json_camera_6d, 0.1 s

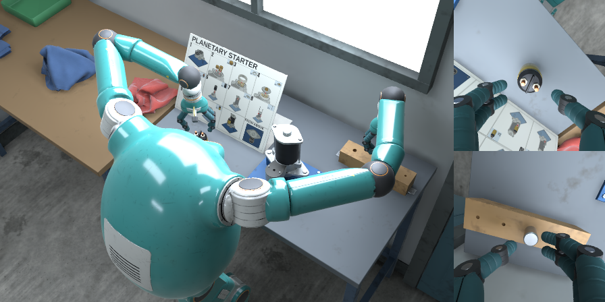R 494 -4 1688, 7 63 78, -94 -21 26, 34, tips 0 -26 145, 12 25 146, -12 25 146. L -99 -84 1812, 8 62 78, -100 7 4, 62, tips 0 40 146, 12 -39 147, -12 -39 147. Base. Camera 1465, -8 -63 -78
{"right": {"position": [0.494, -0.004, 1.688], "rotation": [-0.324, 0.751, -0.575, -0.943, -0.210, 0.258], "gripper": 0.034, "thumb": [0.000, -0.026, 0.145], "index": [0.012, 0.025, 0.146], "middle": [-0.012, 0.025, 0.146]}, "left": {"position": [-0.099, -0.084, 1.812], "rotation": [0.027, 0.781, -0.624, -0.997, 0.069, 0.043], "gripper": 0.062, "thumb": [0.000, 0.040, 0.146], "index": [0.012, -0.039, 0.147], "middle": [-0.012, -0.039, 0.147]}, "base": [0.000, 0.000, 0.000]}

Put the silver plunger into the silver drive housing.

{"right": {"position": [0.494, 0.001, 1.695], "rotation": [-0.372, 0.740, -0.561, -0.925, -0.248, 0.287], "gripper": 0.035, "thumb": [0.000, -0.027, 0.145], "index": [0.012, 0.026, 0.146], "middle": [-0.012, 0.025, 0.147]}, "left": {"position": [-0.099, -0.084, 1.812], "rotation": [0.027, 0.781, -0.624, -0.997, 0.069, 0.043], "gripper": 0.063, "thumb": [0.000, 0.040, 0.146], "index": [0.012, -0.039, 0.147], "middle": [-0.012, -0.040, 0.147]}, "base": [0.000, 0.000, 0.000]}
